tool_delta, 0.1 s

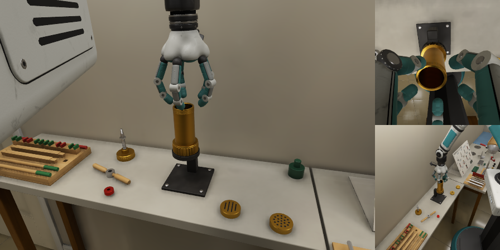R -9 184 546, 0 100 0, 26 0 -97, 64, tips 0 -40 146, 38 -13 146, 24 33 146, -23 33 146, -38 -12 146. Base. Camera 433, -2 42 91, 100 5 0

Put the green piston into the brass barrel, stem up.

R519508492500500488501t500500500i500500500m499500500r500501499l500500500 B500500500
